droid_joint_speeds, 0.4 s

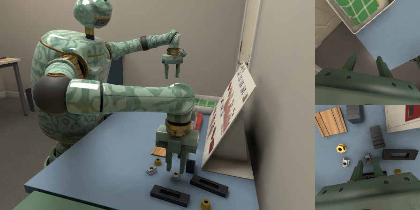R joints 120 74 -109 95 -117 100 -86, 509 -461 38, 0 1 -100, 97 -26 0, 27. L joints 116 50 -86 107 142 -123 37, 514 236 144, 0 -1 -100, -90 -44 0, 55. Torso joints 184. Base. Camera 467 -986 430, -2 93 -36, 100 3 2

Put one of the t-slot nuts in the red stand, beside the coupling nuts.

[-0.05, 0.00, 0.00, 0.00, 0.01, -0.07, 0.02, 0.81, 0.00, 0.00, 0.00, 0.00, 0.00, 0.00, 0.00, 0.50, 0.000, 0.000, 0.000, 0.000]
